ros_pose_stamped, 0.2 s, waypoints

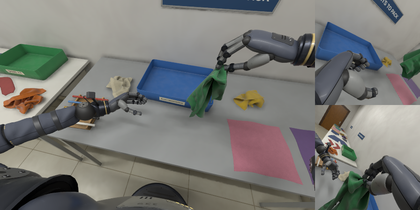R 448 -113 431, 21 52 -83, 31 76 57, 0, tips 15 44 122, 22 57 125, 4 56 124, -13 53 121, -28 55 109. L 448 142 197, -6 -96 -28, -100 7 -2, 59, tips 15 -10 124, 21 -84 125, 4 -84 125, -13 -84 122, -28 -87 109. Base. Head 10 52. Camera 124 13 642, 60 11 -79, 17 -98 0
right_pose: {position: {x: 0.4475, y: -0.1131, z: 0.4311}, orientation: {x: 0.185, y: 0.937, z: 0.291, w: 0.055}}
right_gripper: {position: 0.0000}
right_thumb: {thumb_x: 0.0153, thumb_y: 0.0443, thumb_z: 0.1223}
right_index: {index_x: 0.0216, index_y: 0.0571, index_z: 0.1247}
right_middle: {middle_x: 0.0041, middle_y: 0.0558, middle_z: 0.1238}
right_ring: {ring_x: -0.0126, ring_y: 0.0533, ring_z: 0.1215}
right_little: {little_x: -0.0278, little_y: 0.0554, little_z: 0.1090}
left_pose: {position: {x: 0.4477, y: 0.1418, z: 0.1970}, orientation: {x: 0.541, y: -0.589, z: 0.414, w: 0.435}}
left_gripper: {position: 0.0595}
left_thumb: {thumb_x: 0.0147, thumb_y: -0.0095, thumb_z: 0.1245}
left_index: {index_x: 0.0215, index_y: -0.0839, index_z: 0.1252}
left_middle: {middle_x: 0.0038, middle_y: -0.0842, middle_z: 0.1250}
left_ring: {ring_x: -0.0128, ring_y: -0.0843, ring_z: 0.1215}
left_little: {little_x: -0.0276, little_y: -0.0868, little_z: 0.1092}
base: {forward: 0.0000, left: 0.0000, turn_left: 0.000}
head: {pan: 0.175, tilt: 0.909}

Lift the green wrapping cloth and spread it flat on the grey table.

right_pose: {position: {x: 0.4478, y: -0.1126, z: 0.4314}, orientation: {x: 0.183, y: 0.936, z: 0.294, w: 0.057}}
right_thumb: {thumb_x: 0.0170, thumb_y: 0.0555, thumb_z: 0.1176}
right_index: {index_x: 0.0208, index_y: 0.0491, index_z: 0.1216}
right_middle: {middle_x: 0.0043, middle_y: 0.0552, middle_z: 0.1239}
right_ring: {ring_x: -0.0126, ring_y: 0.0541, ring_z: 0.1215}
right_little: {little_x: -0.0276, little_y: 0.0559, little_z: 0.1090}
left_pose: {position: {x: 0.4472, y: 0.1415, z: 0.1912}, orientation: {x: 0.548, y: -0.574, z: 0.422, w: 0.439}}
left_gripper: {position: 0.0597}
left_thumb: {thumb_x: 0.0148, thumb_y: -0.0101, thumb_z: 0.1244}
left_index: {index_x: 0.0214, index_y: -0.0835, index_z: 0.1252}
left_middle: {middle_x: 0.0038, middle_y: -0.0837, middle_z: 0.1250}
left_ring: {ring_x: -0.0127, ring_y: -0.0841, ring_z: 0.1215}
left_little: {little_x: -0.0275, little_y: -0.0864, little_z: 0.1092}
base: {forward: 0.0001, left: 0.0000, turn_left: 0.000}
head: {pan: 0.177, tilt: 0.909}
